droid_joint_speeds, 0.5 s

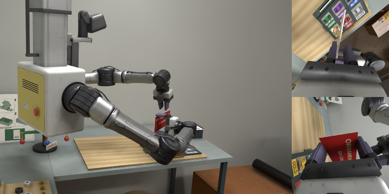R joints 50 38 -52 76 148 -83 2, 534 -162 992, -34 94 0, 0 1 100, 84. L joints 92 -10 -84 61 70 -96 88, 596 -135 1071, 32 12 -94, 34 -94 0, 22. Torso joints 325. Base. Camera -648 -1292 1493, 67 71 -22, 73 -68 7

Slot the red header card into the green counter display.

[0.00, 0.00, 0.00, 0.00, 0.00, 0.00, 0.00, 0.13, 0.00, 0.00, 0.00, 0.00, 0.00, 0.00, 0.00, 0.77, 0.000, 0.000, 0.000, -0.350]
